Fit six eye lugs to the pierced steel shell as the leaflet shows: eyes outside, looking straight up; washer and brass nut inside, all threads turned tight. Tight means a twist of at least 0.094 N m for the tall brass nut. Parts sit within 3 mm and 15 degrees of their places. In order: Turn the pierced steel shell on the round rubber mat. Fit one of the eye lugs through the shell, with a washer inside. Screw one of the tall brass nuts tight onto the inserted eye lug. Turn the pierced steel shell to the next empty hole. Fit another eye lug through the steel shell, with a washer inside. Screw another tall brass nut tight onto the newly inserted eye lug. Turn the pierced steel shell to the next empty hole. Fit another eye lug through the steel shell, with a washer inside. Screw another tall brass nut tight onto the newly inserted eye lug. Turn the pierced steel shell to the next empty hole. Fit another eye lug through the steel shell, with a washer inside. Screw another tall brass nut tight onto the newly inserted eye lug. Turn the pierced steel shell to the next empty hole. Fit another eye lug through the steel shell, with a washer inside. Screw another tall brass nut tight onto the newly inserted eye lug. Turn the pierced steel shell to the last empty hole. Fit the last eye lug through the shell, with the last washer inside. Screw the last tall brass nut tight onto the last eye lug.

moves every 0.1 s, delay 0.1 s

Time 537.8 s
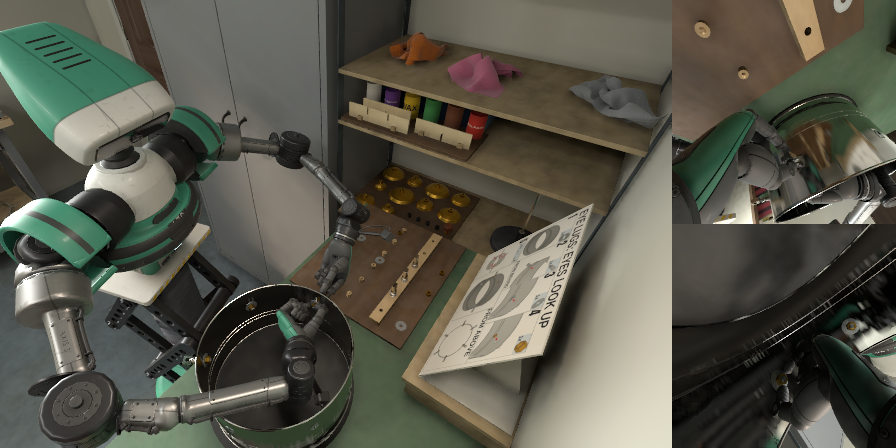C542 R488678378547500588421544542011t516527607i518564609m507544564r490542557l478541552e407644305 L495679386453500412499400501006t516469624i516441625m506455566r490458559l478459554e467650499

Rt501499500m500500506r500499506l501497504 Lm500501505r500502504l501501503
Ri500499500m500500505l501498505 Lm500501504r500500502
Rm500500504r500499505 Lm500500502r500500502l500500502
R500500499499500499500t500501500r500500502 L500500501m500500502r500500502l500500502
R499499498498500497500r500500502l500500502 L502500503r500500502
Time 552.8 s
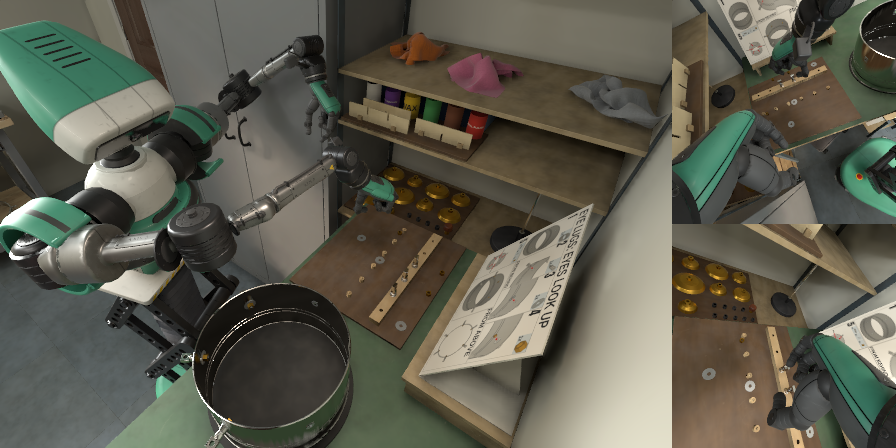C542 R525657435497600503596502528024t516520607i516574608m506543574r490540566l479539559e442613365 L487627482467594489416476549017t515476624i515431625m506456574r490460566l479461560e425620541

hold
hold
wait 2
B499501505
B494503518
B489505534
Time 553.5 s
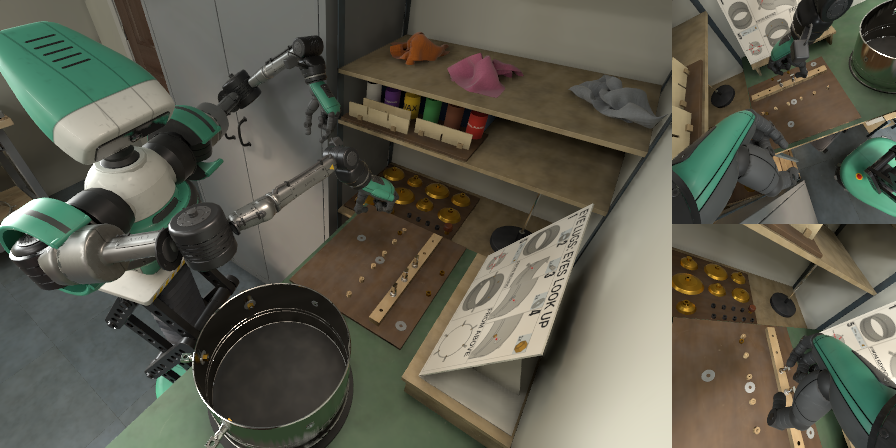C542 R525657436498600503596501528024t516520607i516574608m506543574r490540566l479539559e442613367 L486627482467594489416476549017t515476624i515431625m506456574r490460566l479461560e424620541

B486505542
B488505538
B493503523
R502500496500501500500
R506502494
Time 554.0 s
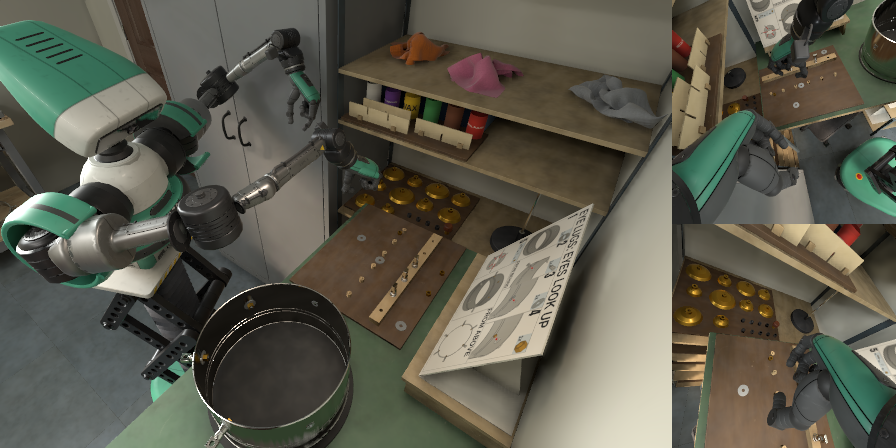C542 R516657457498600502592501539024t516520607i516574608m506543574r490540566l479539559e444613378 L472626499469594485411477539017t515476624i515431625m506456574r490460566l479461560e406620549

hold
hold
hold
hold
hold
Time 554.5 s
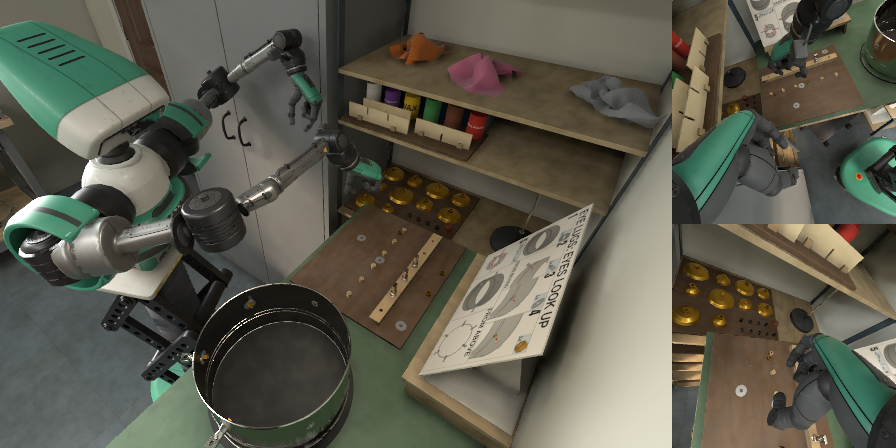C542 R518657456497600503592501539024t516520607i516574608m506543574r490540566l479539559e444613378 L474627497469594485411476539017t515476624i515431625m506456574r490460566l479461560e406620549

hold
R502506499
R502511500
R502520502500499500500
R503527502
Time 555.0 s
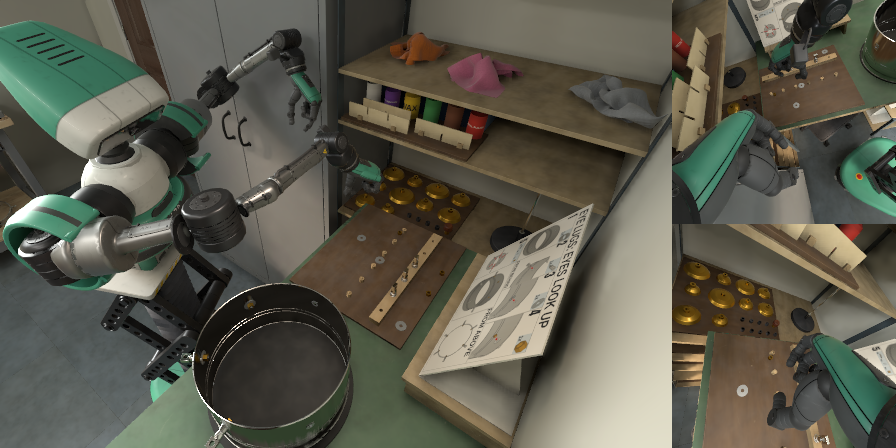C542 R518660456497600503592501539024t516520607i516574608m506543574r490540566l479539559e444614378 L474627497469594485411476539017t515476624i515431625m506456574r490460566l479461560e406620549

R504536502500499500500e502524504
R505541501500499500500
R505545501500499500500
R504545501500499500500e499530508
R502542502
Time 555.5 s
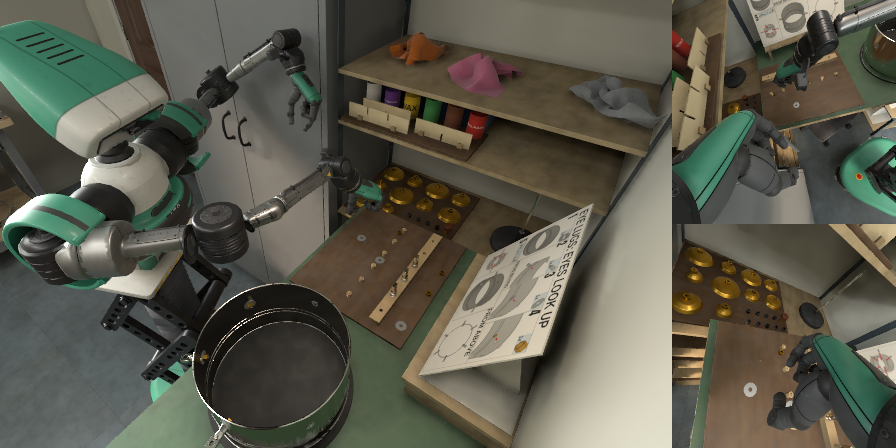C542 R521678457497600503591502540024t516520607i516574608m506543574r490540566l479539559e444626380 L474627497469594485411476539017t515476624i515431625m506456574r490460566l479461560e405620549

R501537501
R500529500
R499523500
R500516499
R500511500
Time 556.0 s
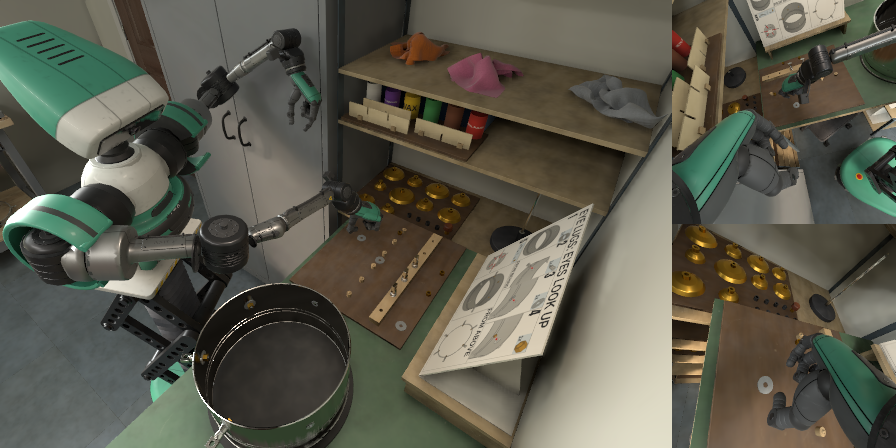C542 R521696458497600503591502541024t516520607i516574608m506543574r490540566l479539559e443636384 L474627498469594485411476539017t515476624i515431625m506456574r490460566l479461560e406620549

hold
hold
R500499499
hold
R500500499
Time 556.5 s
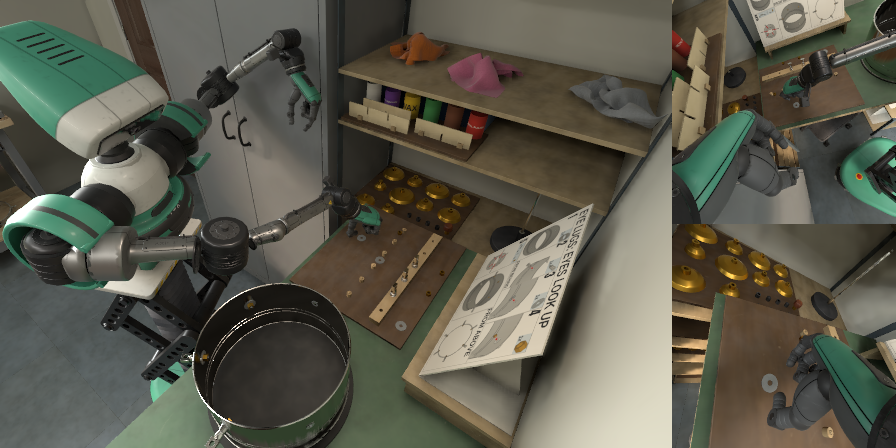C542 R521699458497600503591501541024t516520607i516574608m506543574r490540566l479539559e443638384 L474627498469594485411476539017t515476624i515431625m506456574r490460566l479461560e406620549

R500504501
R500508501
R499513502499499500500e496510506
R499515502e496512507
R499515502e495509506
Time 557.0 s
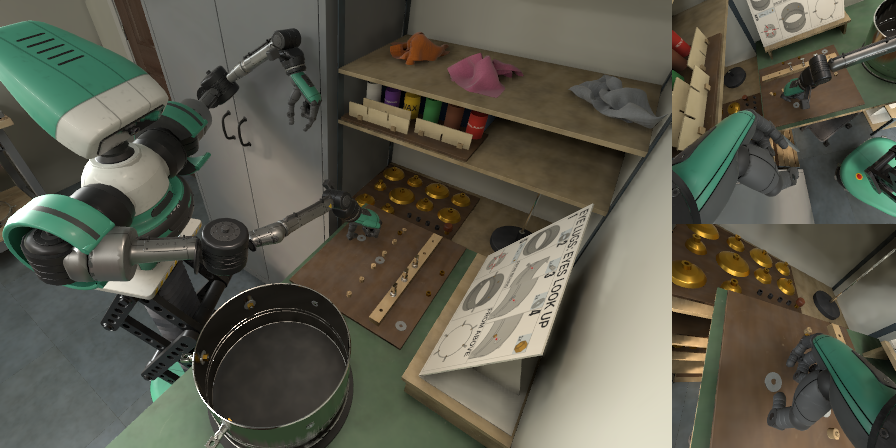C542 R521703458497600502591502541024t516520607i516574608m506543574r490540566l479539559e442640386 L474627497469594485411476539017t515476624i515431625m506456574r490460566l479461560e406620549

R500511500
R500507500
R500506500
hold
R499504500500500500500
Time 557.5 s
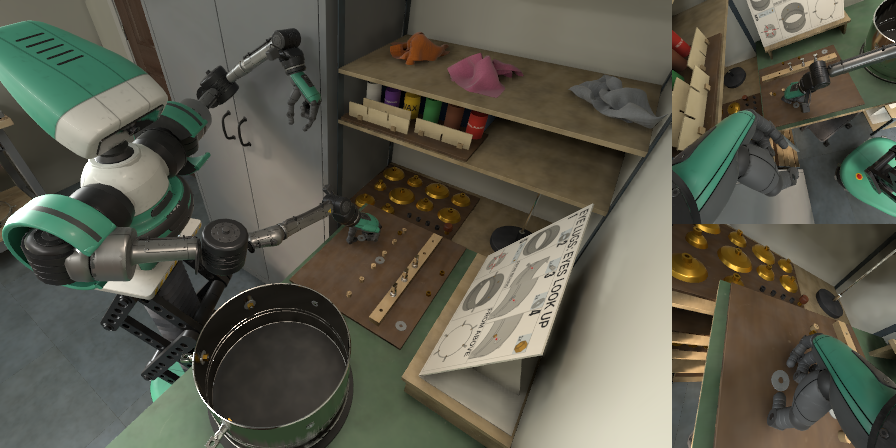C542 R521707458498600502591501541024t516520606i517573607m506543574r490540566l479539559e441643388 L473626497469594485411476539017t515476624i515431625m506456574r490460566l479461560e406620549

hold
hold
Rt500502500i500498501
Rt500504500i500496501
hold
Rt501504500i501496501
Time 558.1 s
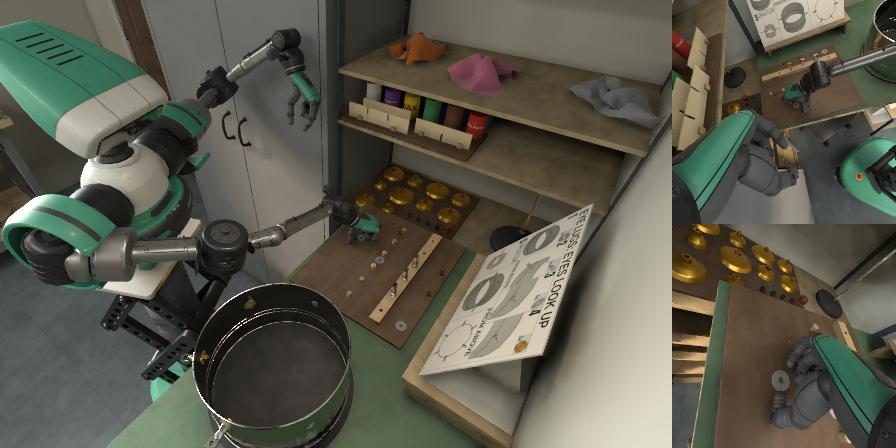C542 R521707458498600503591501541021t516522606i517571606m506543574r490540566l479539559e441643388 L474627497469594485411476539017t515476624i515431625m506456574r490460566l479461560e406620549

Ri500496501
Rt501503500i500496501
Ri500496501
Rt500503500i500496501
Ri500496501
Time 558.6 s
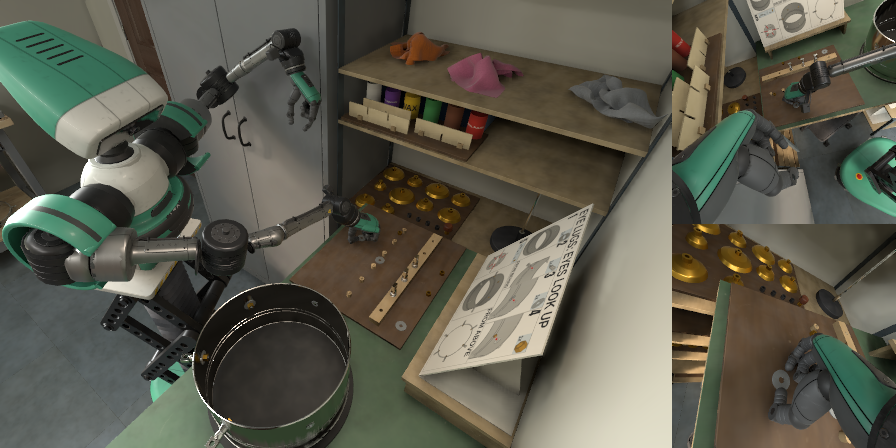C542 R521707458498600503591501541014t517525606i518566607m506543574r490540566l479539559e441643388 L474627497469594485411476539017t515476624i515431625m506456574r490460566l479461560e406620549

Rt500504500i500496501
Ri500496501
Rt500500501i500500501
Rt500502499i500498499m500500499r500500499l500501500
Rt501504498i501496498m500500497r500500497l501501498
hold
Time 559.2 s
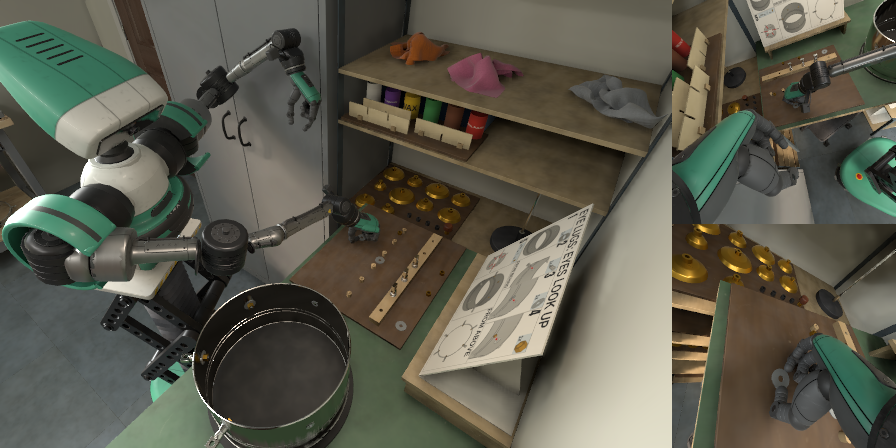C542 R521707458498600503591501541011t517528606i518564607m506543574r490540565l479539559e441643388 L473627497469594485411476539017t515476624i515431625m506456574r490460566l479461560e406620549

Rt501504499i501494499m500500497r500500497l501501497
Rm500500497r500500497
hold
Rt500504498m500500497r499500497l500500498
hold
Rm500500497r500501497l500500498
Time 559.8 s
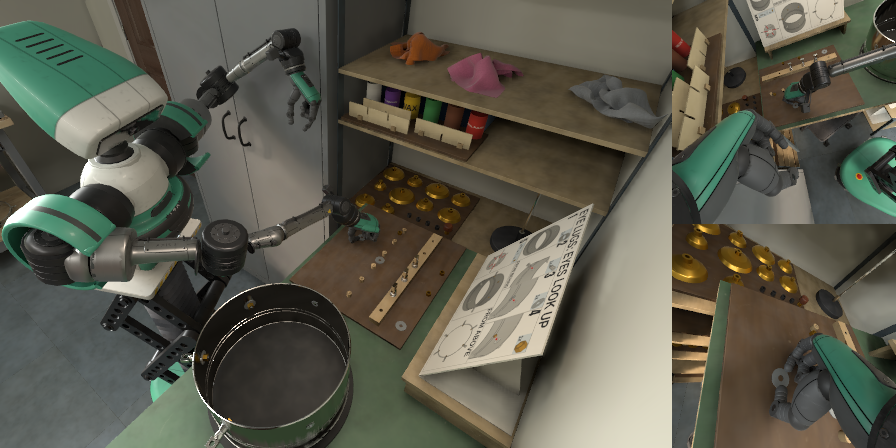C542 R521707458498600503591501542011t517528606i518564607m506543568r490540560l479540554e441643388 L473626497469594485411476539017t515476624i515431625m506456574r490460566l479461560e406620549

R499503500
R500502500m500500497r500501498l500501498
R500501500
R499500500
R499498500m500501499r500501499l500501499
R500496500
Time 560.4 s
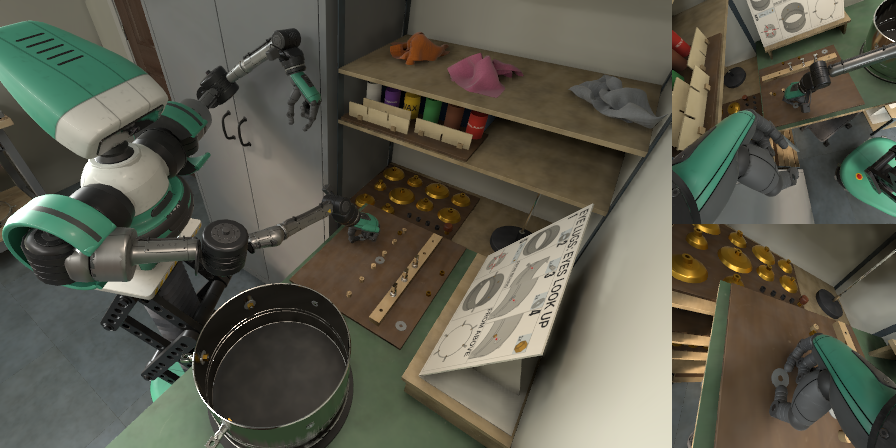C542 R521707458498600503591501541010t517528607i518564608m506543564r490541557l478541552e441643387 L474627497469594485411476539017t515476624i515431625m506456574r490460566l479461560e406620549

R500493500
R500489500
R500484499
R500477499
R500471500
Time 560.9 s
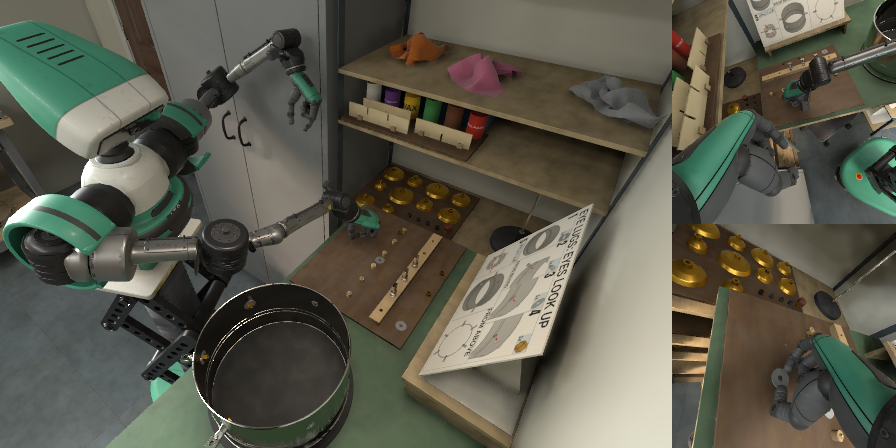C542 R521702458498600502591501541011t517529606i518564608m506544563r490542556l478542551e442641386 L474627498469594485411476539017t515476624i515431625m506456574r490460566l479461560e406620549

R499465500
R498461500
R497457499
R495455499e504476492
R494454498
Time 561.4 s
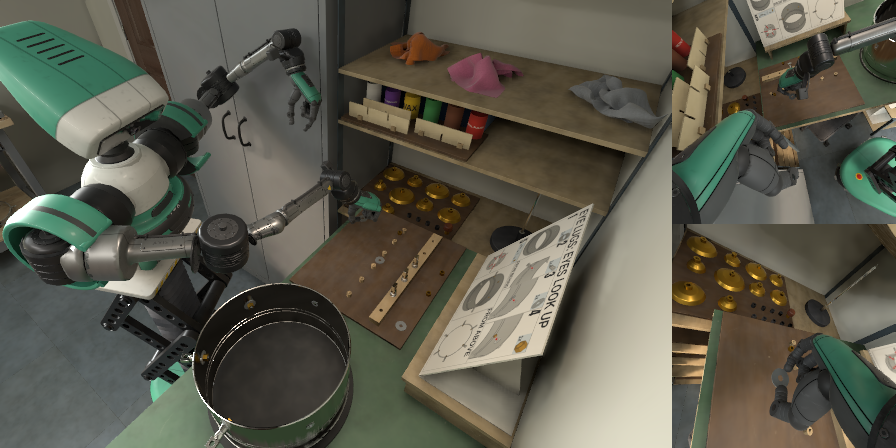C542 R520684458498600502591501541011t517529606i518564608m506544563r490542556l478542551e444633382 L474627497469594485411476539017t515476624i515431625m506456574r490460566l479461560e406620549

R493454498
R492459499e500478493
R493465499e499477494
R495475499t500502499i501495498r499501500e499481497
R497483499t499500499i500497498m500500501r499500501l501499501
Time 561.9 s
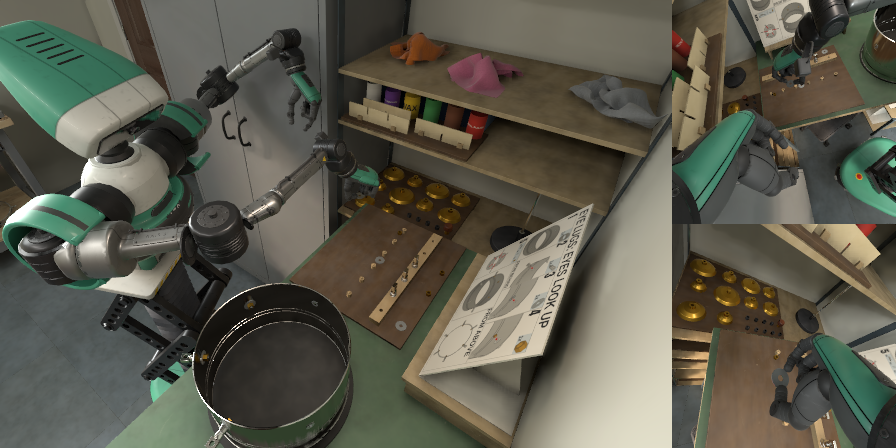C542 R517662457498600502591501541011t517529606i518564608m506544563r490542556l478542551e445621378 L474627497469594485411476539017t515476624i515431625m506456574r490460566l479461560e405620549

R499491499m500500502r500500502l501499502
Rm500500503r500499503
R500500500m500500503l500499502
hold
hold
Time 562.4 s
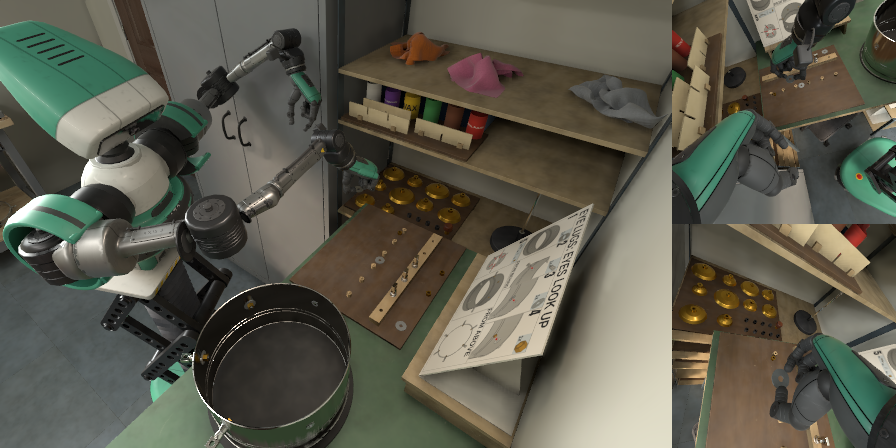C542 R516658457497600502591501542011t517528606i518564607m506544567r490541559l478541554e444618377 L474627497469594485411476539017t515476624i515431625m506456574r490460566l479461560e406620549

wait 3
R500499501
hold
hold
R499500500
B501500495
B504499481
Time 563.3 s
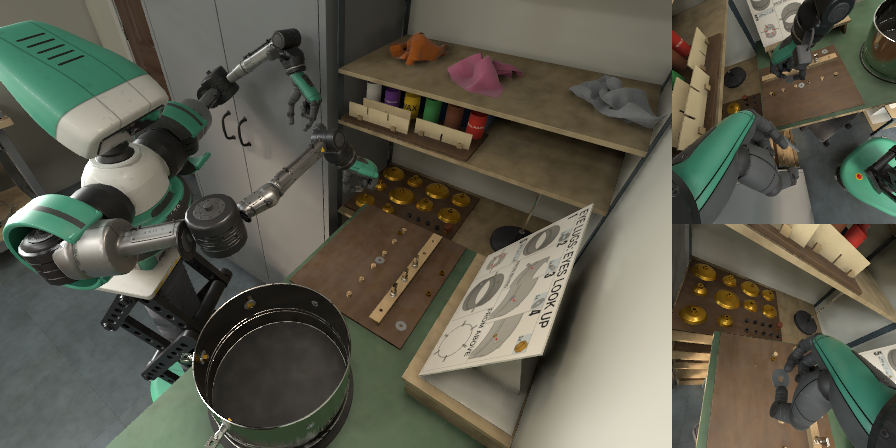C542 R516658457497600502591501542011t517528606i518564607m506544567r490541559l478540554e444618378 L474627497469594485411476539017t515476624i515431625m506456574r490460566l479461560e406620549

B508498464
B511498453
R503501497501500500500 B511498453
B508499465
B504499483
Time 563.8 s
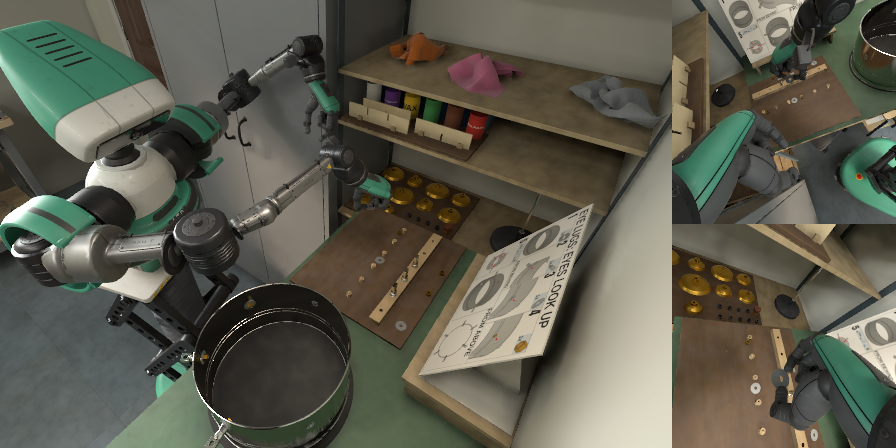C542 R524658436498600503596501529011t517528606i518564607m506544567r490541559l478540554e442618368 L488627481467594490417476551017t515476624i515431625m506456574r490460566l479461560e424620543

hold
hold
hold
hold
hold
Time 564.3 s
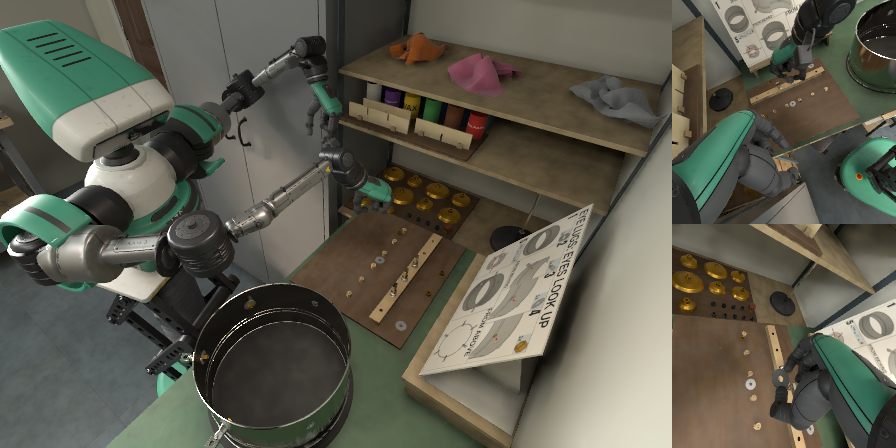C542 R524658434498600503596501527011t517528606i518564607m506544567r490541559l478540554e441618366 L488626480467594490418477552017t515476624i515431625m506456574r490460566l479461560e429620541

hold
hold
hold
hold
R500500499 L501500499
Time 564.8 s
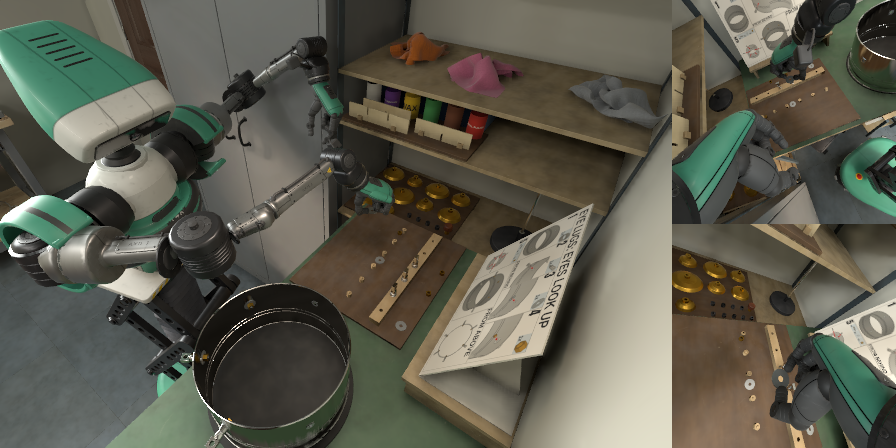C542 R524658434498600503596501527011t517528606i518564607m506544567r490541559l478540554e441618365 L488627480467594490418476552017t515476624i515431625m506456574r490460566l479461560e429620541

R498500495502502501500 L503502494
R496500491504505503500 L506505489500500499500
R492499484507509506500 L511509481501501497500
R488499478509512508500e496498472 L515512474501501496500
R484499471512515510500t500502500r500500501e495499465 L520516465501502496500
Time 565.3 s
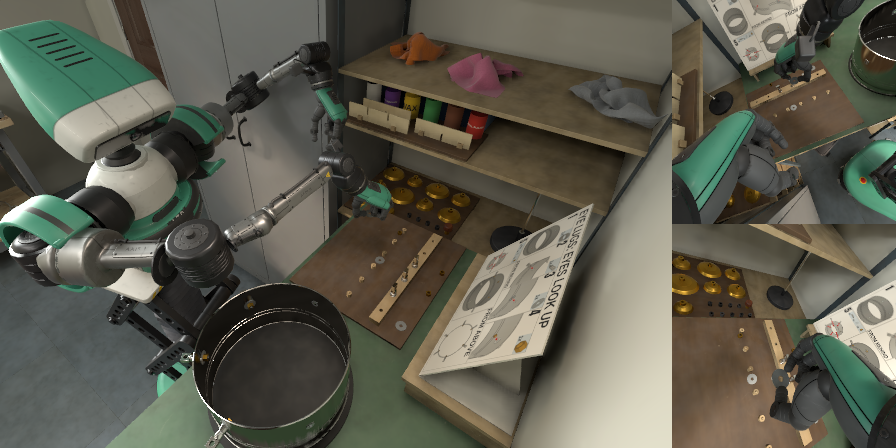C542 R522658430493599510598505519011t517528606i518564607m506544567r490541559l478540554e441619361 L492629475469595491418478552017t515476624i515431625m506456574r490460566l479461560e432621540

R482500466514518512500i501496498e491503459 L524519459501502495500
R480499463516520513500t501503499m500500499r500501499l501500499 L527521455501502494500
R478502462516520514500m500500498r500501498l501501499 L527524453501501494500
R478499462517520514500t500504498i501495498m500500497l500501498 L528522453501501493500
R478500462517521514500t500505498r500501498 L528522454501502493500
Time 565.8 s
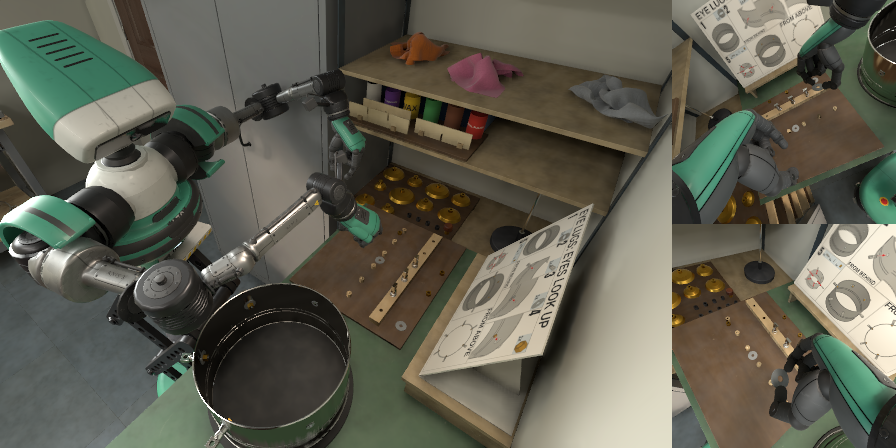C542 R511658413481590540596525490011t518528607i518564607m506544566r490542559l479541553e436621339 L506640453477597494418484554017t515476624i515431625m506456574r490460566l479461560e449626531

R477501462516521514500m500501498r500501498l500501498e476510460 L528522454501502493500
R476501462516520514500e474509462 L528522453501502493500
R476501462517520515500e471511464 L528523453501502493500e526509466
R477501462517520515500 L528523453501501494500
R477501462517520514500 L528521454500501493500
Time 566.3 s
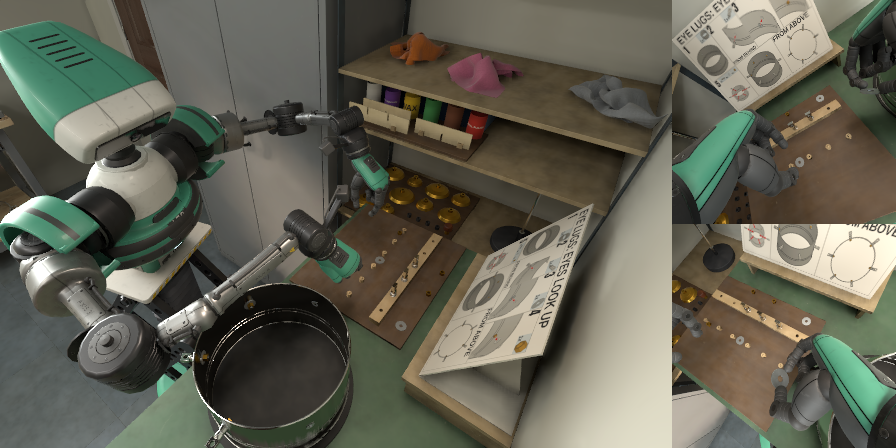C542 R500657395482569571578553468012t517528607i518564607m506545563r490543556l478542551e423627319 L521652429487599497419491557017t515476624i515431625m506456574r490460566l479461560e465632514

R476501462517520514500 L528523454501502493500
R475501463517520514500 L527524457501502493500
R475501463518519513500 L524524460501501494500
R476503465518519513500e456506478 L520526467500501495500
R477505467518520513500 L516528475500501496500
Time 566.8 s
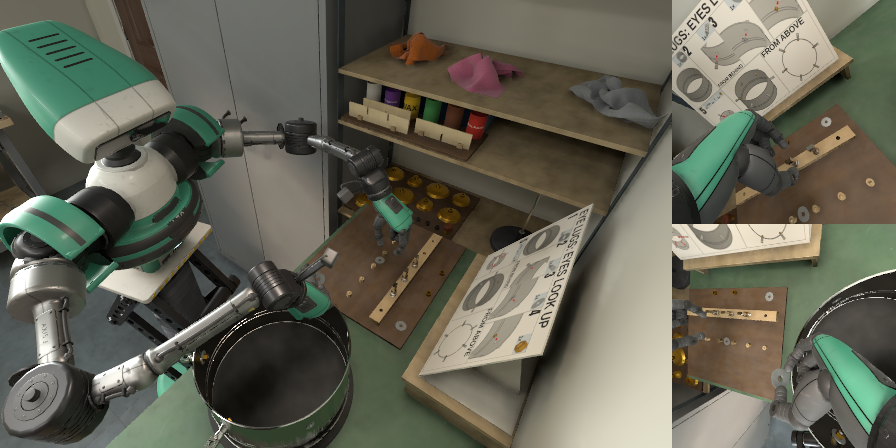C542 R488657376499541591550580465012t517528607i518564607m506545563r490543556l478542551e403634304 L535664407496600500420497560017t515476624i515431625m506456574r490460566l479461560e475636494

R480510473518520513500 L511530485500500496500
R483518479518519513500 L506532492
R488526487518519513500 L503528497
R492531493517519513500 L501524499
R495534500516517512500 L500518501
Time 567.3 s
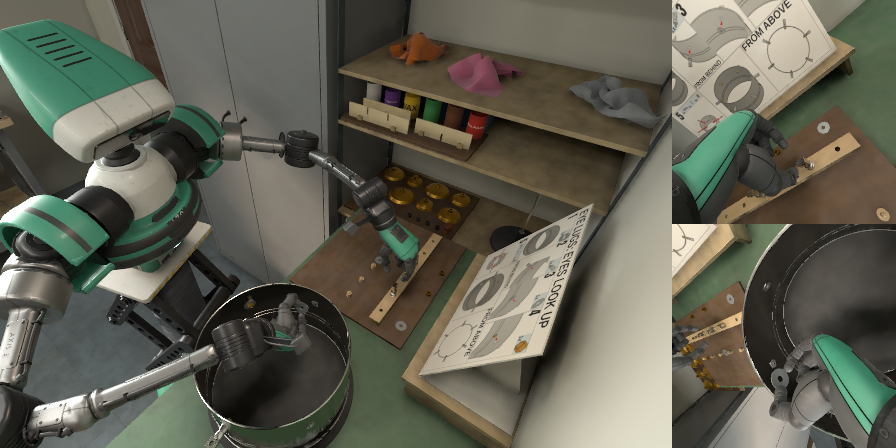C542 R481665365527513595518597481012t517528607i518564607m506545563r490543556l478542551e383637297 L539679401500600500420500560017t515476624i515431625m506456574r490460566l479461560e475642486

R497532506514514510500 L500512501
R498527511510511508500 L500505501
R498520513507509506500
R498513514504505503500 L500500500
R498507514502502501500
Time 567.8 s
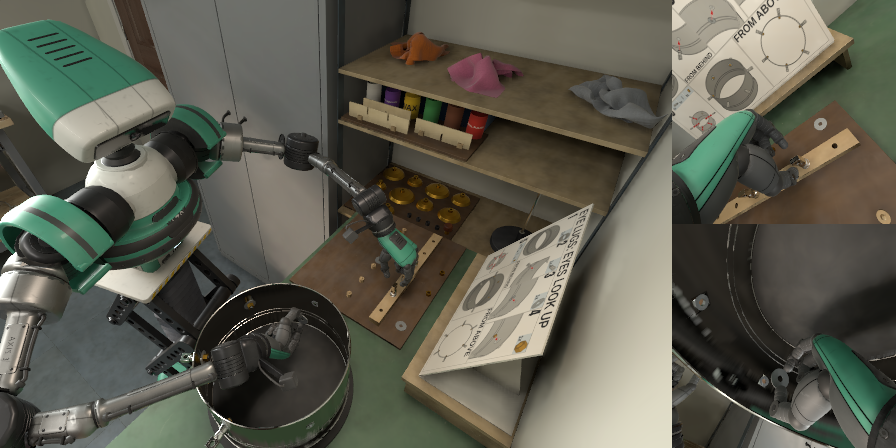C542 R480678369546500589500600499012t517528607i518564607m506545563r490543556l478542551e378642297 L539684401500600500420500560017t515476624i515431625m506456574r490460566l479461560e475644487

R499503511
R499502507
R499501504
hold
hold
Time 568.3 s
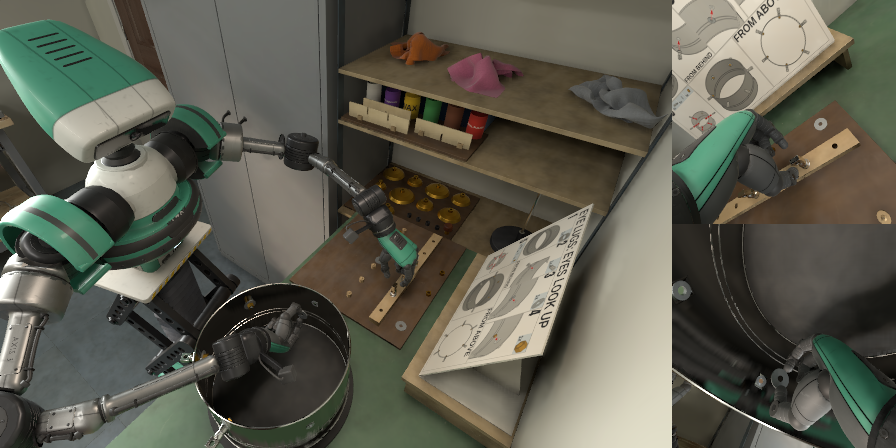C542 R480679373547500588500600500012t517528607i518564607m506545563r490543556l478542551e379643297 L539684401500600500420500560017t515476624i515431625m506456574r490460566l479461560e475644487

hold
hold
Rt499505497r500500499
R501499499
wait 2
Rt500503497i500495498
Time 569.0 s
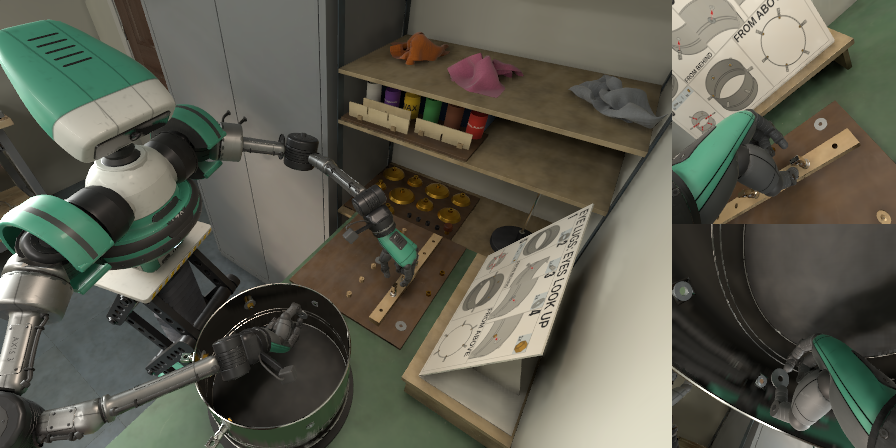C542 R480679373547500588500600500011t517528607i518564608m506545563r490543556l478542551e379643297 L539684401500600500420500560017t515476624i515431625m506456574r490460566l479461560e475644487

Rt500502498i500497499r500500501
Rt500501498m500499502r500499502l501499502e501496499
Rm500499503r500499503e502491498 Le501496501
Rt500500499m500499503l501499503e503486497
Rr500500502l500499502e503485497
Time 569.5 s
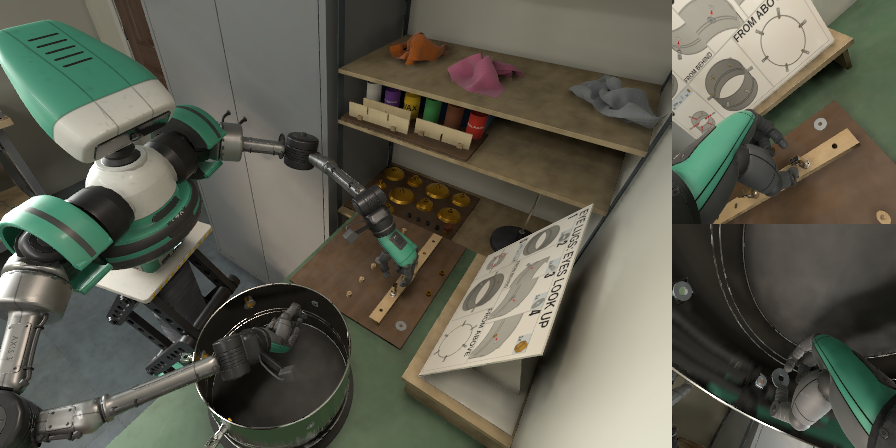C542 R480679373547500588500600500011t517529606i517565608m506544565r490542558l479541553e380642297 L539684401500600500420500560017t515476624i515431625m506456574r490460566l479461560e475644487

Re504485498
Re505485499
Re504486499
hold
hold
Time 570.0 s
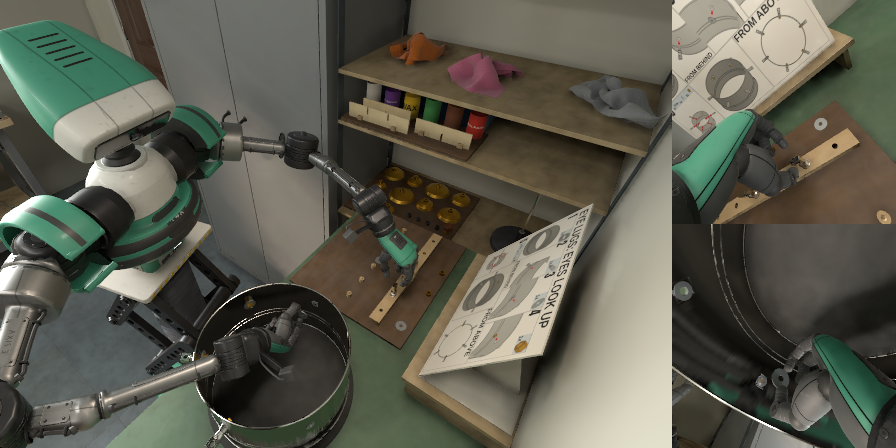C542 R480679373547500588500600500011t517528606i518564608m506544566r490542560l478540554e382634296 L539684401500600500420500560017t515476624i515431625m506456574r490460566l479461560e475643487

hold
L500503500t500498500i500503500
L500507499t500497499i500504499
L500512499t501486497i501515496m500500498r500500498l500500498
L500513499t500500501i500501500m499500500r500500501l501500500
L500512500t501492498i501508498m500500499r500500499l500500499
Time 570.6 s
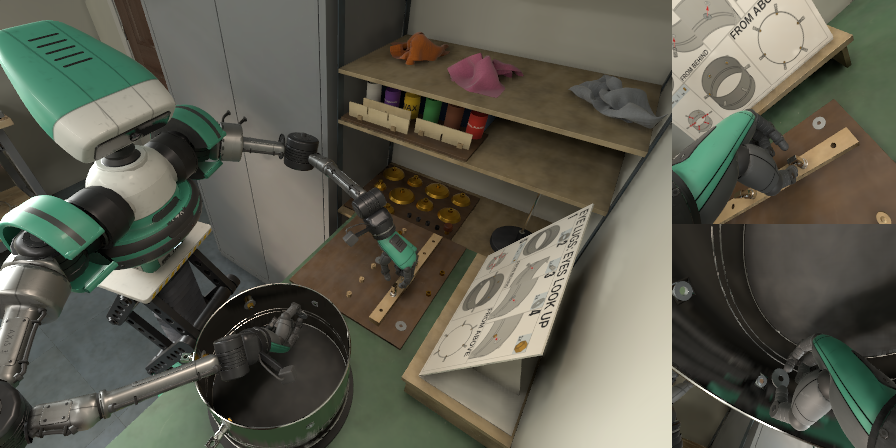C542 R480679373547500588500600500011t517528606i518564608m506544566r490542560l478540554e382634296 L539686401500600500420500560010t515471623i516437624m506456574r490460565l479461559e475645487

L500508500t500505502i499494502m500500501r500500501l500500501
L500504500
hold
hold
hold
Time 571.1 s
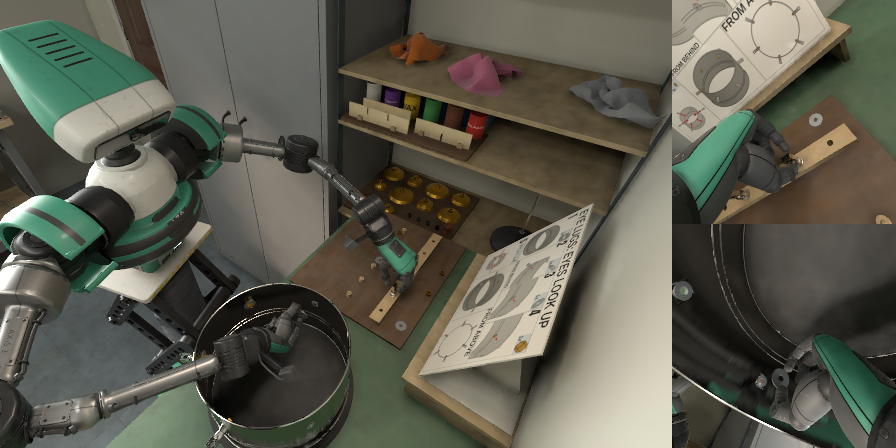C542 R480679373547500588500600500011t517528606i518564608m506544566r490542560l478540554e382634296 L539690400500600500420500560012t515472625i515435625m506456574r490460566l478461559e474646486

Lt500494500i501504500
hold
Lt500494500i500505500
Lt500495500i500505500
Lt500495500i500505500
Lt500495500i501505500
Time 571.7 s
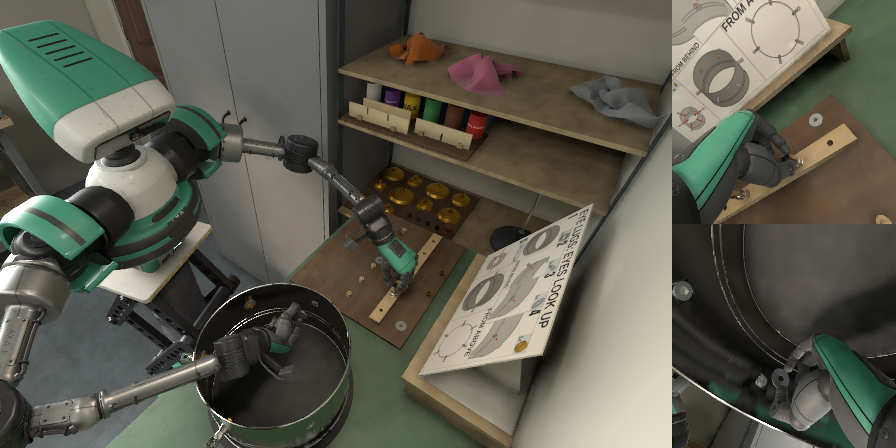C542 R480679373547500588500600500011t517528606i518564608m506544566r490542560l478540554e382634296 L539690400500600500420500560001t515464625i516441626m506456574r490460566l478461559e474646486

Lt500494500i501505500
Lt500496498i501504498
Lt500491496i501509496m500500498r500499498l501500498
Lt501486494i502514494m500500497r500500497
Lm500500497r500500497l501500497
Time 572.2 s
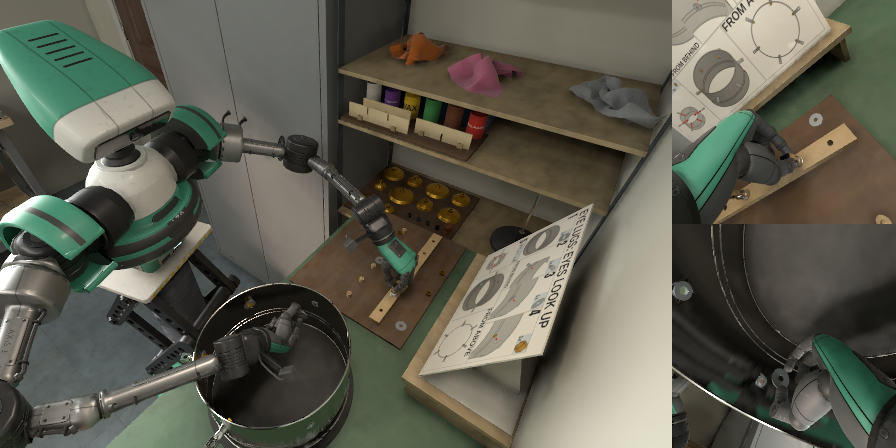C542 R480679373547500588500600500011t517528606i518564608m506544566r490542560l478540554e382634296 L539690400500600500420500560000t515462624i516444625m506456573r490459565l479461558e474646486

Lm500500497r500500497
Lt502489496i502510496m500500497r500500497l501500498
Lt502494498i501504498m500500497r500500497l500500498
Lm500500497r500500497l500500498
L499498500i500506498m500500497l500500498
